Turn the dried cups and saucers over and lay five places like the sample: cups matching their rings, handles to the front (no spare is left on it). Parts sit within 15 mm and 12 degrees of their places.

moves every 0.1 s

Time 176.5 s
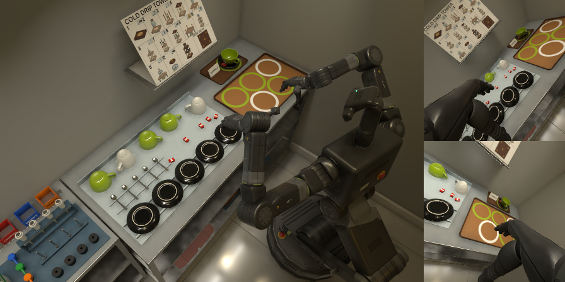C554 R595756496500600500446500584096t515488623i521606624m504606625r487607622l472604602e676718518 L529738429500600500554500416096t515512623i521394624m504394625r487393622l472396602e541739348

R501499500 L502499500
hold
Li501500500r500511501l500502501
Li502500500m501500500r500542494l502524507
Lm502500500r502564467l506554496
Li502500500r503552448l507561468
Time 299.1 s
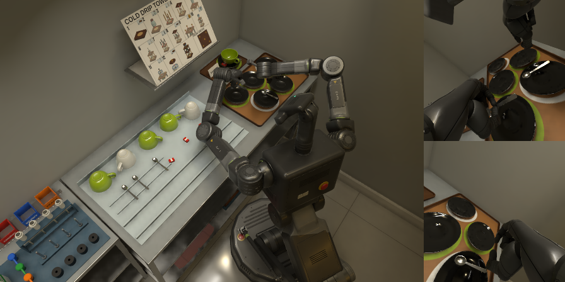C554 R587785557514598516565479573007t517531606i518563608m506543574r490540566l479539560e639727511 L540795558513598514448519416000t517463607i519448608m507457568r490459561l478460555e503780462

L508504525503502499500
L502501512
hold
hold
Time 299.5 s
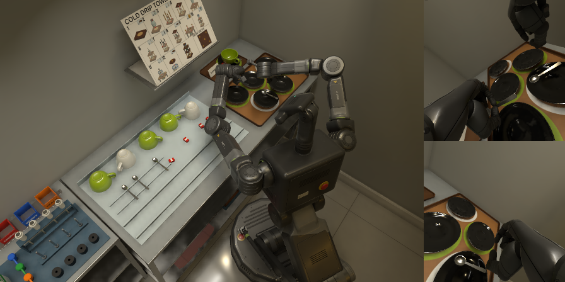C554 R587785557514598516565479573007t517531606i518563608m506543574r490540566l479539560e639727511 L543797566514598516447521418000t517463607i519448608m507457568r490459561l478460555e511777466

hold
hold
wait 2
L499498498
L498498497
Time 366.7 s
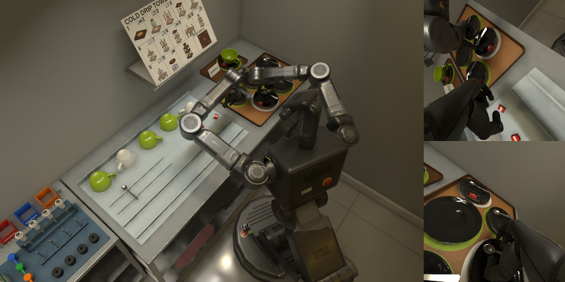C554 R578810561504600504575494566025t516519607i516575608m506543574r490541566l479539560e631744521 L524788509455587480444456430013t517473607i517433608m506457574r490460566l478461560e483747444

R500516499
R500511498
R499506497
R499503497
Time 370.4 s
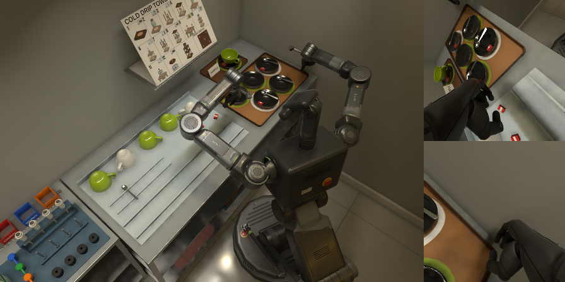C554 R641804602499600500548501587008t517530606i518563607m506543574r490540566l478539560e679747517 L524788509455587480444456430013t517473607i517433608m506457574r490460566l479461560e482747444

R499498498
R498498498
hold
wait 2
B500498504
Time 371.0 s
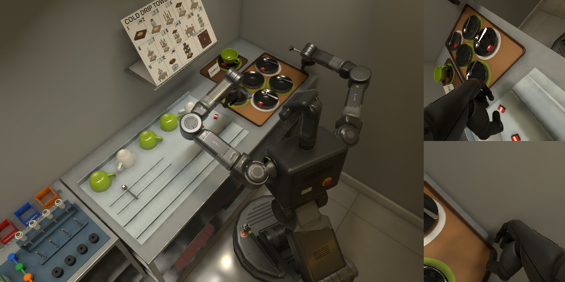C554 R641804602499600500549500587008t517530606i518563607m506543574r490540566l478539560e679747517 L524788509455587480444456430013t517473607i517433608m506457574r490460566l479461560e482747444

B502493514
B504486530
B506480545
B507474557
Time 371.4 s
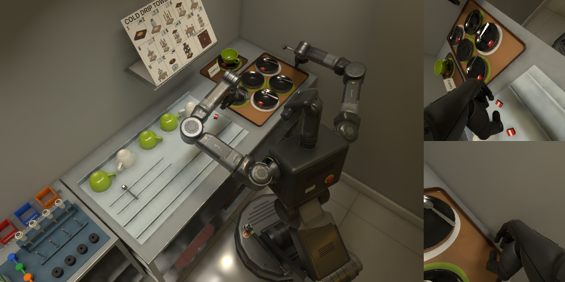C554 R628803607499600500541500591008t517530606i518563607m506543574r490540566l478539560e673747526 L520788506457587477449456426013t517473607i517433608m506457574r490460566l479461560e484747438

B509470565
B510468569
B510467570
B509469567
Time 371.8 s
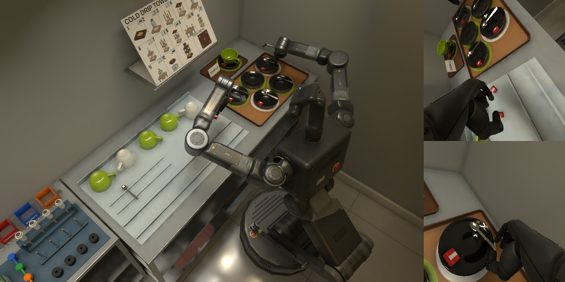C554 R597804618499600500522501598008t517530606i518563607m506543574r490540566l478539560e657747547 L511788497463587469465456417013t517473607i517433608m506457574r490460566l478461560e490747422

B508472561
B507478549
B505484536
B503490522
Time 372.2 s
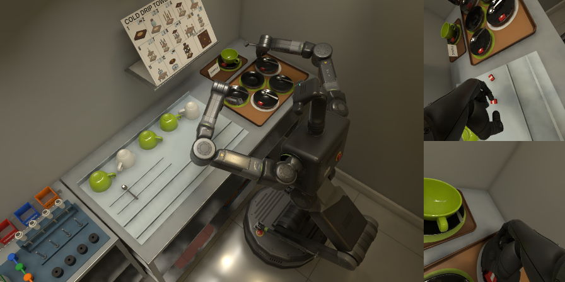C554 R572804621500600499507501600008t517530606i518563607m506543574r490540566l478539560e642747561 L506788488468587463479456413013t517473607i517433608m506457574r490460566l479461560e496747411

hold
hold
hold
hold
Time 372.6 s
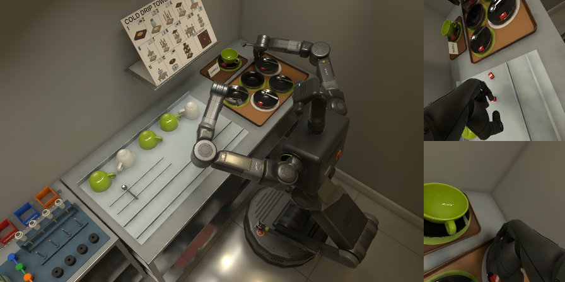C554 R570803621500600500505500600008t517530606i518563607m506543574r490540566l478539560e641747562 L505788487468587463480456413013t517473607i517433608m506457574r490460566l479461560e496747410

hold
hold
hold
hold
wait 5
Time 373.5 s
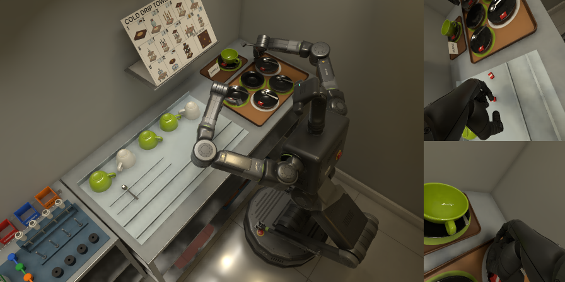C554 R570804621500600500505501600008t517530606i518563607m506543574r490540566l478539560e641747562 L505788487468587463480456413013t517473607i517433608m506457574r490460566l479461560e496747410

R501510499
R502520500
R502523500
R501518500501500500500
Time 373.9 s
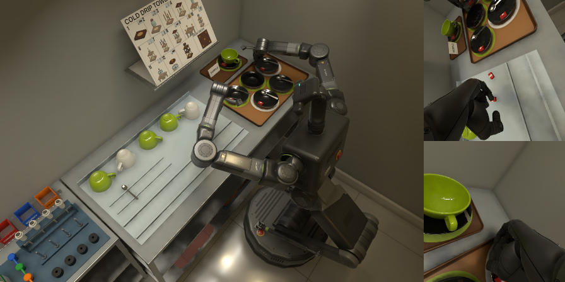C554 R570810622500600499505501600008t517530606i518563607m506543574r490540566l478539560e641750563 L505788487468587463480456413013t517473607i517433608m506457574r490460566l479461560e496747410

R501513499
R500507498
R501504498
R503502499
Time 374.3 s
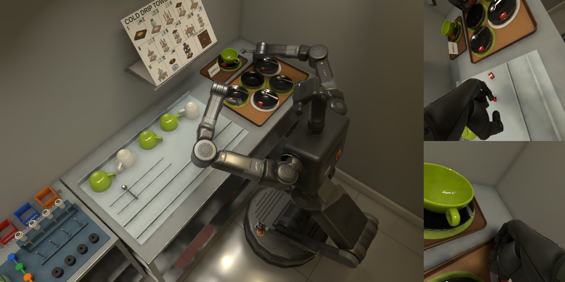C554 R570815622500600500505500600008t517530606i518563607m506543574r490540566l478539560e641752563 L505788487468587463480456413013t517473607i517433608m506457574r490460566l479461560e496747410

R505500499
R505499499
R505498498
R505498498
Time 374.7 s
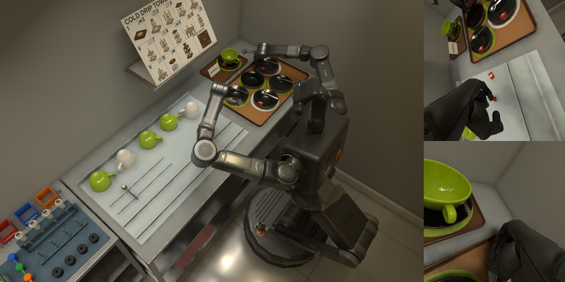C554 R572816622500600500505500600008t518530606i518563607m506543574r490540566l478539560e643752563 L505788487468587463480456413013t517473607i517433608m506457574r490460566l479461560e497747410

Rt500500501
R502497499
R499492499
R498484499
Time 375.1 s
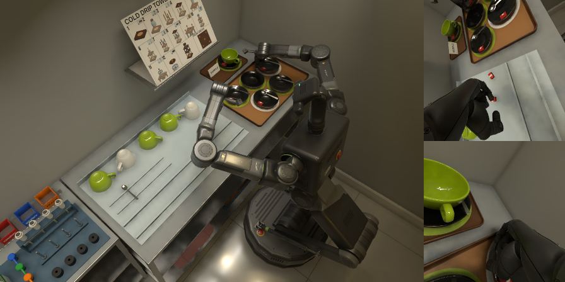C554 R573815622500600500505500600008t518530607i518563607m506543574r490540566l478539560e643752563 L505788487468587463480456413013t517473607i517433608m506457574r490460566l479461560e496747410

R498473498
R501465499500501500500t499497499i499503500
R505466500501503499500t499491501i499508500
R508472502502507499500t499489501i499511500
